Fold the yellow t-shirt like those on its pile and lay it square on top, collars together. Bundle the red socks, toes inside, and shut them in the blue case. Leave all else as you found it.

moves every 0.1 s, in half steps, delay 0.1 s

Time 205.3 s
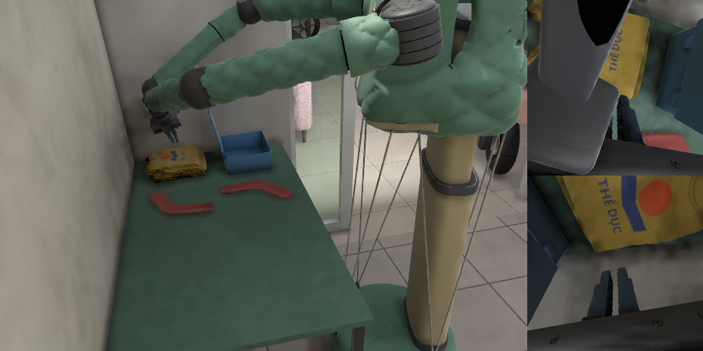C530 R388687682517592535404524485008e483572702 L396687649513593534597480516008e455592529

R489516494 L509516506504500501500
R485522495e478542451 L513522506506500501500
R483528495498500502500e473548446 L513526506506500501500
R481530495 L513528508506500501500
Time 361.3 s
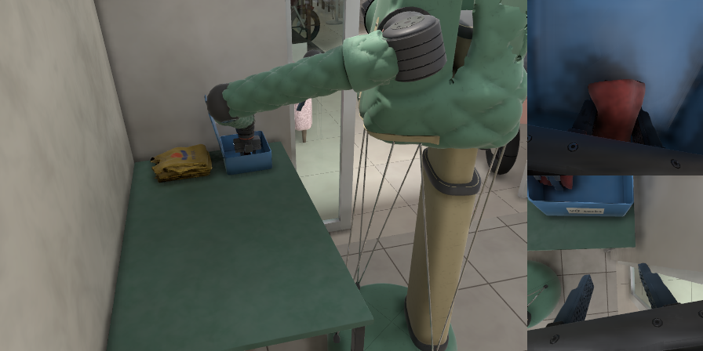C530 R521678703463592511465476591060e661667699 L467729665500600500598500519048e465613553

L500496498500500500511
L500496498
L502496498500500500511
hold
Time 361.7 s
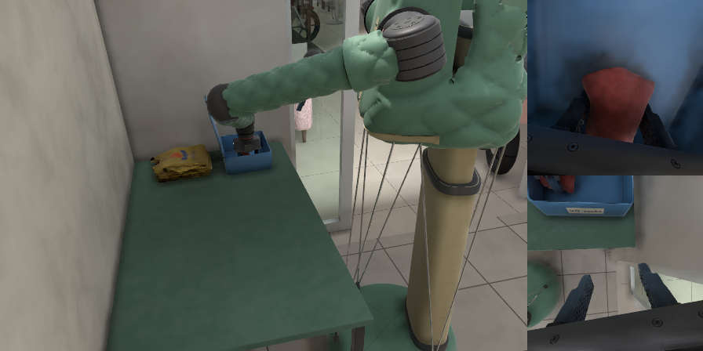C530 R521678703463592511465476591060e661667699 L467729665500600500598500519070e465613553

L502494498500500500511
hold
L501494496500500500512
L501494496
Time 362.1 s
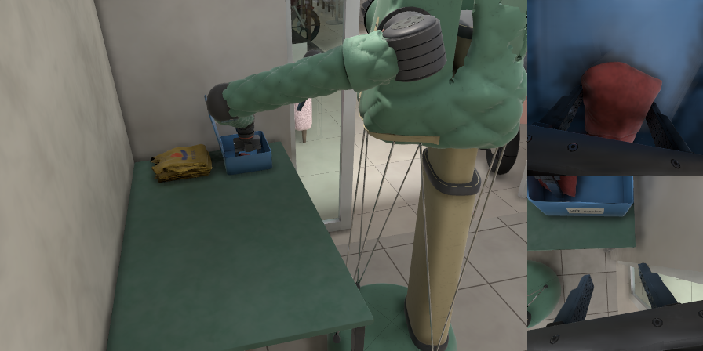C530 R521678703463592510465476591060e661667699 L467729665500600500598500519093e465613553

L502492498
L502486498
L502480498502500500503
L500472500
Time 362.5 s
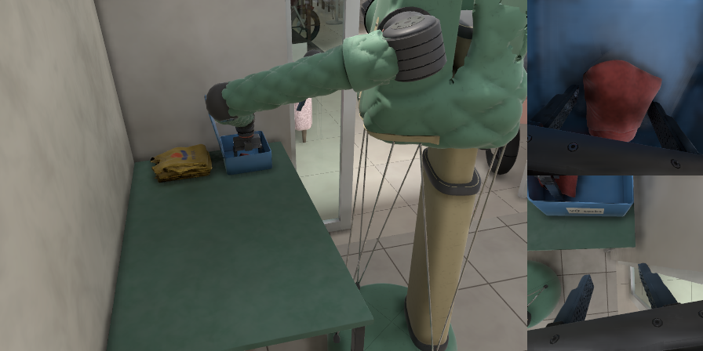C530 R521678703463592510465476591060e661667699 L467726665500600500598500519096e464612552

L502466500
L502460500e496480510
L502458500
L502456502
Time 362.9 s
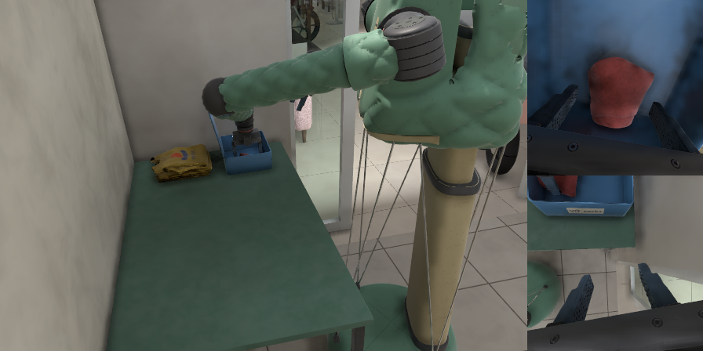C530 R521678703463592511465476591060e661667699 L467718665500600501598500519096e462606552

L502458500500500500497
L500456502500500500496
L499456504e498480510
L499452506500500500497e498476510
